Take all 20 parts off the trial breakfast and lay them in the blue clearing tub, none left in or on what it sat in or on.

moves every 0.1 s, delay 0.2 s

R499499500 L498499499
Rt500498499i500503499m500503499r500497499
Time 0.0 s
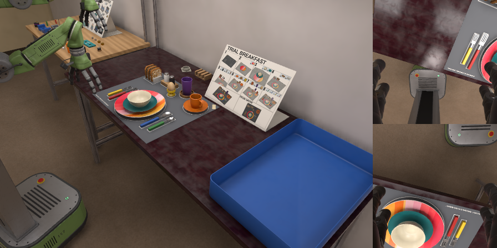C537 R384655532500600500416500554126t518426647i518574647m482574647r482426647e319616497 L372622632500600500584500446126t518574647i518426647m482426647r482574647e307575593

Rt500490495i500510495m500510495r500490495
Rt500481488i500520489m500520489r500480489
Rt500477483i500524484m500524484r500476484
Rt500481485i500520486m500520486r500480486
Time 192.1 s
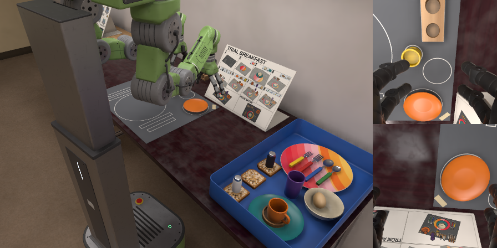C537 R521668549500600500428500569126t518420644i518579644m482579644r482421644e489621477 L484668608500600500578500563068t519542646i518458647m482459647r482542647e434618549

B507523505
B505516503
B503508501
hold
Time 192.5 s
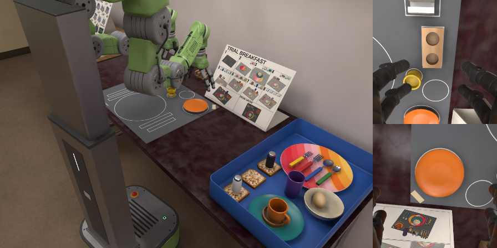C537 R512668562501600500426501568126t518420644i518579644m482579644r482421644e481621491 L474668620500600500576500564068t519542646i518458647m482459647r482542647e424618562

hold
hold
hold
hold
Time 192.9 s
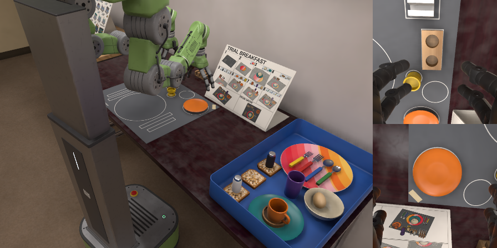C537 R512668562500600500426500568126t518420644i518579644m482579644r482421644e480621493 L474668621500600500576500564068t519542646i518458647m482459647r482542647e423618564

hold
hold
hold
hold
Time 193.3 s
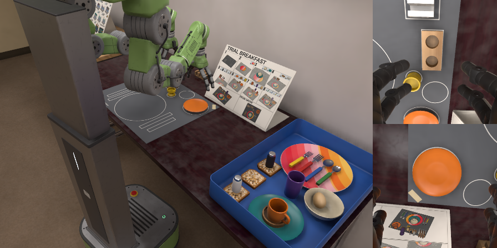C537 R511668563500600500426500568126t518420644i518579644m482579644r482421644e480621493 L474668621500600500576500564068t519542646i518458647m482459647r482542647e423618564

hold
hold
hold
hold
hold
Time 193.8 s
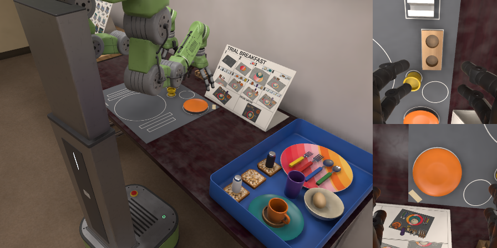C537 R512668562500600500426500568126t518420644i518579644m482579644r482421644e480621493 L474668621500600500576500564068t519542646i518458647m482459647r482542647e423618564

hold
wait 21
R497507499 L497507499
R494516500 L494516499
R494527500 L494526500
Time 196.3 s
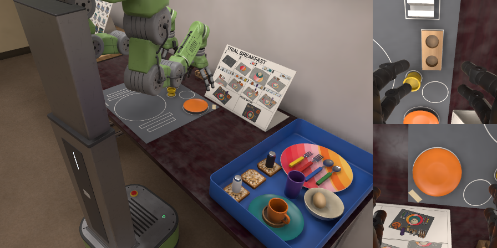C537 R512668563500600500426500568126t518420644i518579644m482579644r482421644e480621493 L474668621500600500576500564068t519542646i518458647m482459647r482542647e423618564

R495536500 L494535500
R496542500 L497541499
R499544499 L499543499
R500540499 L499539499
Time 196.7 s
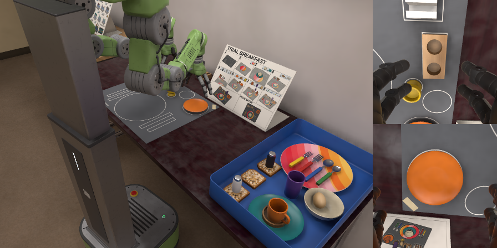C537 R509679563500600500426500568126t518420644i518579644m482579644r482421644e479626492 L472679621500600500576500564068t519542646i518458647m482459647r482542647e421623563

R500534499 L499532499
R499524499 L500523499
R499516499 L500515499
R499507499 L499507499
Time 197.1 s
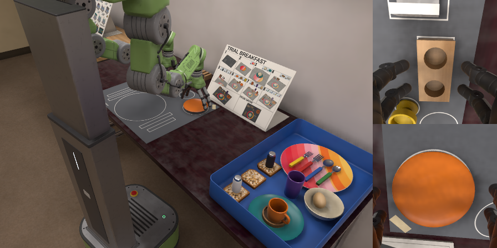C537 R509697563500600499426500568126t518420644i518579644m482579644r482421644e479632492 L472697621499600500576501564068t519542646i518458647m482459647r482542647e421629563

hold
hold
R500500499 L500499499
R500500499
